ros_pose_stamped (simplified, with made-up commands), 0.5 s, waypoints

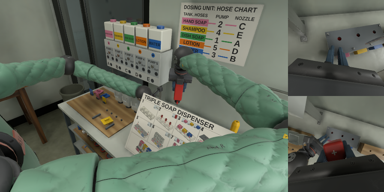R 847 -69 248, 28 17 -94, 50 -86 -1, 42. L 845 15 57, 59 -26 -76, -41 -91 0, 13. Base. Camera 163 -458 669, 62 59 -52, 68 -73 0
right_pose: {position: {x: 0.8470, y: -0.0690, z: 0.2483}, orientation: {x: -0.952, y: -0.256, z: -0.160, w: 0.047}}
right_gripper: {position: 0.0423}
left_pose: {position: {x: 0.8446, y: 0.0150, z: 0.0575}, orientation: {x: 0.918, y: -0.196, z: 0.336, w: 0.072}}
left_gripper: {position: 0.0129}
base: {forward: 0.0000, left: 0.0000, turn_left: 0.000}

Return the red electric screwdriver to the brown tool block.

right_pose: {position: {x: 0.8511, y: -0.2699, z: 0.2593}, orientation: {x: -0.985, y: -0.025, z: -0.169, w: 0.008}}
right_gripper: {position: 0.0320}
left_pose: {position: {x: 0.8123, y: 0.0272, z: 0.1062}, orientation: {x: 0.919, y: -0.197, z: 0.334, w: 0.072}}
